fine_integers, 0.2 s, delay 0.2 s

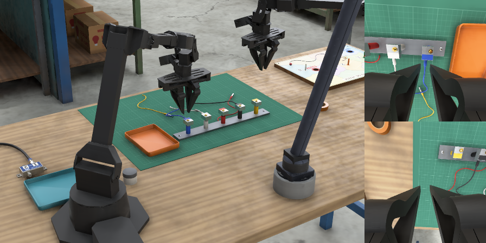R 466 -175 120, 0 0 -100, -27 96 0, 15. L 378 124 70, 1 0 -100, -13 99 0, 15. Camera -1040 736 818, 82 -35 -45, -39 -92 -1
46613,-17467,11960,4214,-31105,36,1546,37780,12392,6998,-2067,31293,50,1545

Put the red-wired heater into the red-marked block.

47933,-15449,11885,12277,-29002,-63,1546,40901,15738,11813,-2161,31300,-16,1539
